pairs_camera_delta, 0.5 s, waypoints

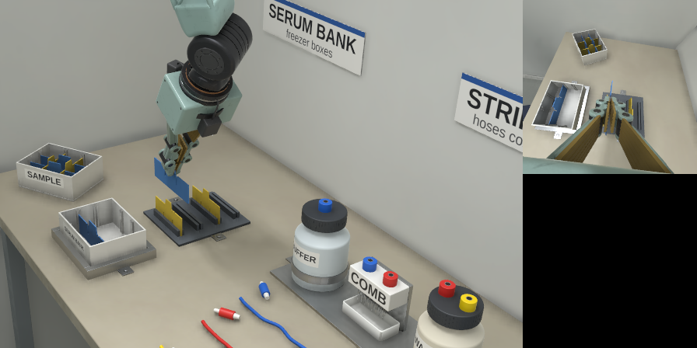R -173 -22 1528, -31 55 78, 82 -25 51, 1. Camera 1667, 4 -88 -46

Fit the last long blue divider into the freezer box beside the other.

position x=-109 y=+41 z=-63 rotation rx=-0.8 ry=-1.0 rz=+0.4 grip=-1
